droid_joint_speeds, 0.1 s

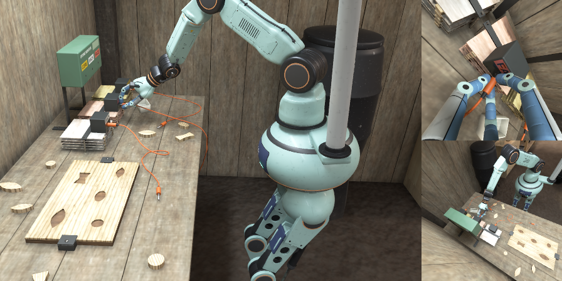R joints 34 50 96 122 26 -82, 613 -318 898, 73 -8 -68, 24 -90 37, 13, tips 0 -11 151, 14 9 147, -15 6 149. Torso joints 310. Base. Camera 314 1182 1529, -3 -88 -47, -100 2 3

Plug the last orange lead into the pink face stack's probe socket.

[0.02, -0.08, 0.14, 0.10, 0.05, -0.12, 1.00, 0.000, -0.039, 0.005, 0.000, 0.000, 0.000, 0.000, 0.000, 0.000, 0.000, 0.000, 0.000, 0.00]
